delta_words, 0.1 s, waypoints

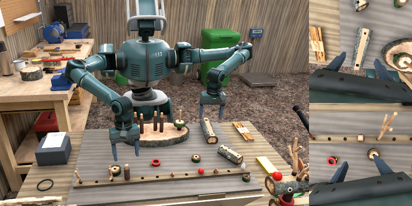R -107 617 750, 5 99 -12, -94 0 -34, 76. L 278 586 1010, 0 100 -1, -100 0 0, 84. Base. Camera 1556, 0 46 89, 100 -1 0

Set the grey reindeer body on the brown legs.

R left 50 down 14 near 9 tipnear 1 ccw 1 L right 0 B500500500
